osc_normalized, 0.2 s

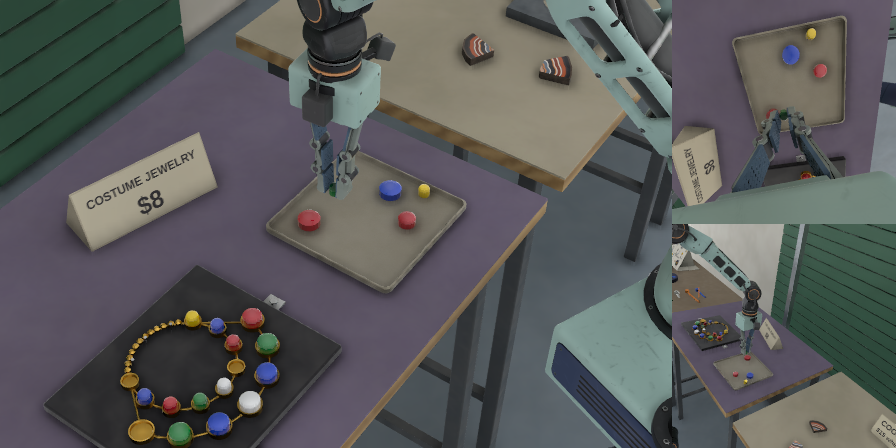R 479 197 86, 0 0 -100, -89 -46 0, 14. Base. Camera -402 746 1041, 60 -38 -71, -53 -85 0

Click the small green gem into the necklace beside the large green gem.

[-0.168, 0.253, 0.019, -0.010, -0.005, 0.037, 0.99, 0.000, 0.000, 0.000]
